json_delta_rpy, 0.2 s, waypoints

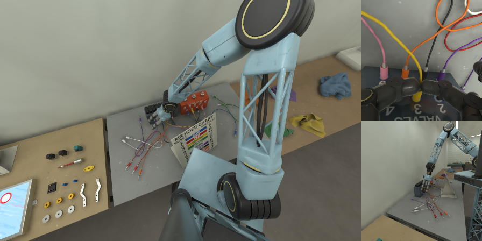R 330 509 88, -1 27 -96, -79 59 17, 0, tips 0 -15 159, 30 94 176, 0 8 160, -30 96 176. Camera -1 230 866, 42 18 -89, 40 -92 0

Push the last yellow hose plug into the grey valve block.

{"arm": {"position": {"x": 0.4, "y": 0.2, "z": -0.3}, "rotation": {"roll": 0.0, "pitch": -0.1, "yaw": 0.1}, "grip": 0.06, "thumb": {"thumb_x": 0.0, "thumb_y": -5.5, "thumb_z": -1.5}, "index": {"index_x": 0.0, "index_y": 21.9, "index_z": -11.9}, "middle": {"middle_x": 0.0, "middle_y": 9.5, "middle_z": -0.5}, "ring": {"ring_x": 0.0, "ring_y": 19.6, "ring_z": -11.7}}}
